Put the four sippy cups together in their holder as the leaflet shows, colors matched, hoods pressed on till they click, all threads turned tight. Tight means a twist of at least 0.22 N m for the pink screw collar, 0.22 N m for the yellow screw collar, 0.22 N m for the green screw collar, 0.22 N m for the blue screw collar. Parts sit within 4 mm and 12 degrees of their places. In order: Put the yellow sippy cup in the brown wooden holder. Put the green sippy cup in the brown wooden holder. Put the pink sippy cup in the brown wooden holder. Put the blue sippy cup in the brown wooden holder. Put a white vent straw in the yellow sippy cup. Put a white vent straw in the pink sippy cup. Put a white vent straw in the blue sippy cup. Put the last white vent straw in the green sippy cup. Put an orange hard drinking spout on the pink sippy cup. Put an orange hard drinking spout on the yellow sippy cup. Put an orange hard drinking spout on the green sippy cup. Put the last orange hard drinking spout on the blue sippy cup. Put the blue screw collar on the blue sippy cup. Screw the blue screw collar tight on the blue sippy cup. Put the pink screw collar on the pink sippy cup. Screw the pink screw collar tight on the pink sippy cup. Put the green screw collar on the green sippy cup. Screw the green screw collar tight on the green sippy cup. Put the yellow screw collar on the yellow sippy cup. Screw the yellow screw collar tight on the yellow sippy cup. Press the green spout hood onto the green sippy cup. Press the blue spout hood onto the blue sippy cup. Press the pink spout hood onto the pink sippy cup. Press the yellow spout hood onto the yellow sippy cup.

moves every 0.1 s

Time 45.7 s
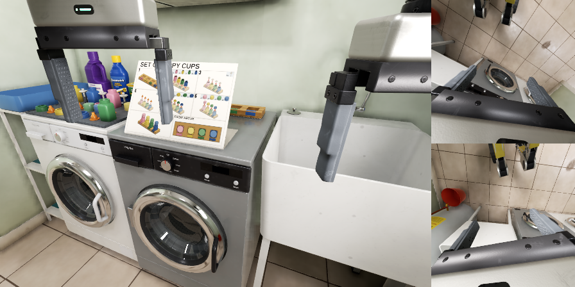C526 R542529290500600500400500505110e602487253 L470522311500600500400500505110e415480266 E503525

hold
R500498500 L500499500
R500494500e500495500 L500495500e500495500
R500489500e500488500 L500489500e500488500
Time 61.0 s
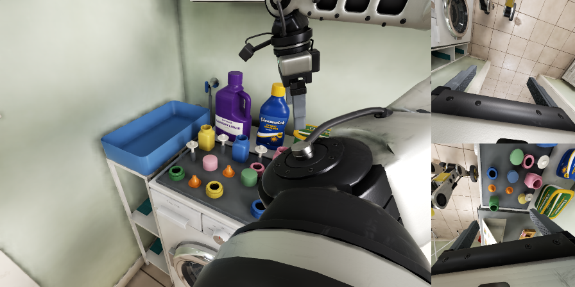C535 R543551351525597496515500599110e584503306 L409519233500600500455500411110e428476165 E437534

hold
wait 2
R496503505500504501500
R491507511501509503500
R486511517501513505500
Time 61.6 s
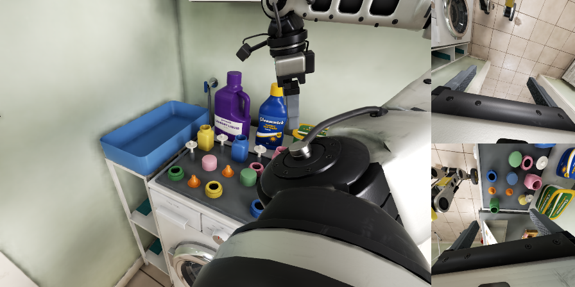C535 R541552353522597495521500598110e583503309 L409519233500600500455500411110e428476165 E437534

R484513520502516506497
R482514522502517506500
R482515523503517506496
R482515523503517506500
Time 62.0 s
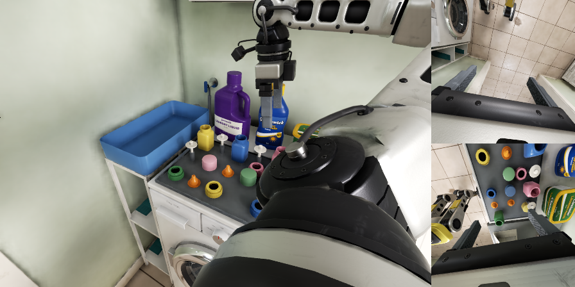C535 R535558361514599494541500591103e580505316 L409519233500600500455500411110e429476164 E437534

R483514523504517506496
R482513523504517505500
R482513523504517505495
R482514523505517505500
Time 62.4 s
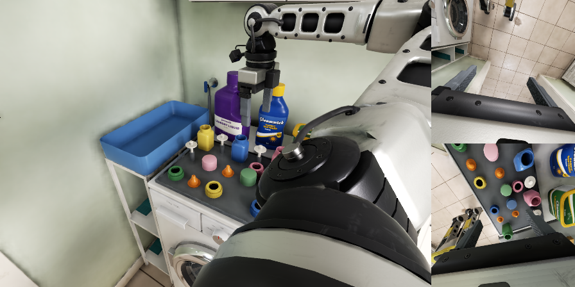C535 R526564372503600497566500575094e576508323 L409519233500600500455500411110e429476164 E437534

R483514524505517505495
R483514524505517504500
R483514524506517504495
R483513524506517504500
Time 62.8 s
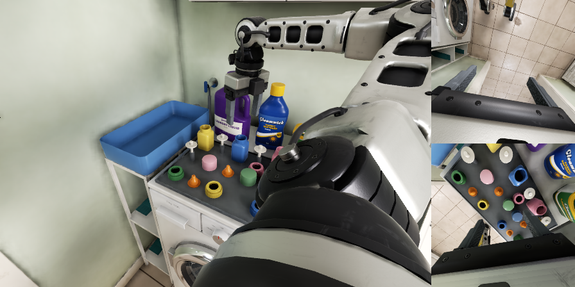C535 R520570381498600503581500559084e571511329 L409519233500600500455500411110e428476164 E437534

R483513524506517503495e490513514
R484514523506517503500
R484514524507517503495
R484513524507517502500
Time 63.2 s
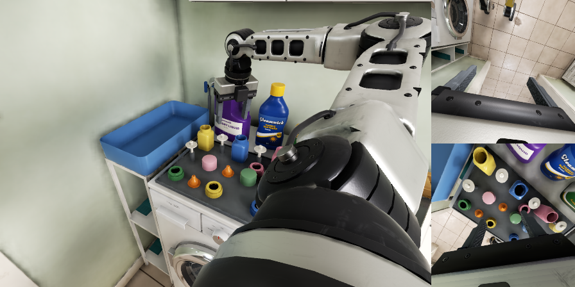C535 R512577393495599514594500533074e566517335 L409519233500600500455500411110e428476164 E437534

R484513524506517501496
R484513524506517501500
R485514524507517501500
R485513524507517501500
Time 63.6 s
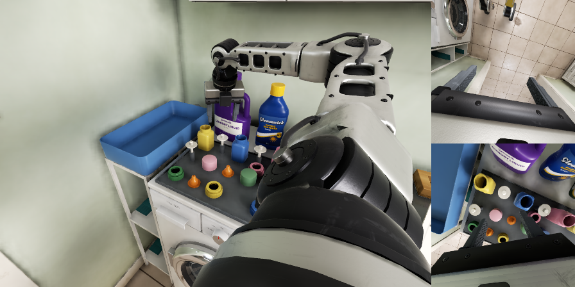C535 R505582403498597524600500508070e559525341 L409519233500600500455500411110e429476164 E437534

R485513524507517500496
R485513524507517499500
R485513524507517499500
R486513524507517499500
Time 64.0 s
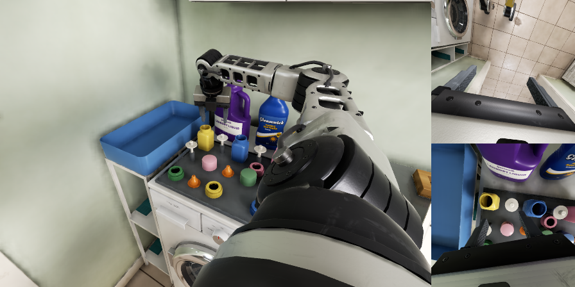C535 R499587412505595532599500485066e549539347 L409519233500600500455500411110e428476164 E437534

R486513524507517498500
R486513523507517498500
R487513522506516497500
R490509517505512497500
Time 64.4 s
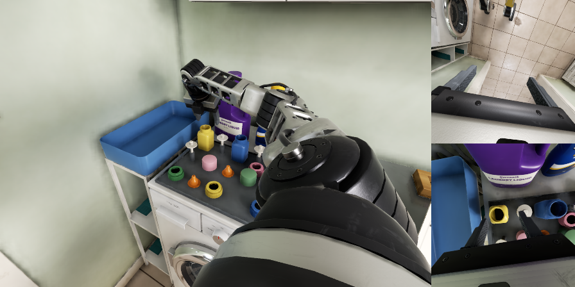C535 R493594423518591538591500458066e532550349 L409519233500600500455500411110e428476164 E437534

R493505511503507498500
R497502506502504499500
R498501503
hold
